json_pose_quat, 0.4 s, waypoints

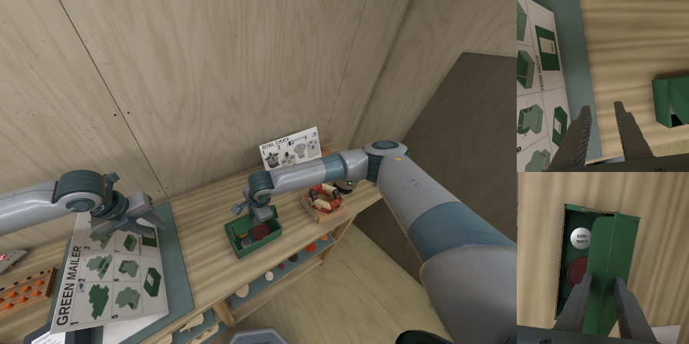R 538 -26 162, 23 9 -97, 89 39 25, 33. L 466 299 252, 20 -13 -97, 40 -89 21, 34. Base. Camera 138 -6 773, 74 -8 -67, -10 -99 0
{"right": {"position": [0.538, -0.026, 0.162], "rotation": [0.073, 0.543, 0.830, 0.104], "gripper": 0.033}, "left": {"position": [0.466, 0.299, 0.252], "rotation": [0.088, 0.969, 0.216, 0.086], "gripper": 0.034}, "base": [0.000, 0.000, 0.000]}

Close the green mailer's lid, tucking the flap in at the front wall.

{"right": {"position": [0.516, -0.039, 0.127], "rotation": [0.161, 0.523, 0.801, 0.243], "gripper": 0.031}, "left": {"position": [0.424, 0.384, 0.312], "rotation": [0.151, 0.959, 0.223, 0.087]}}
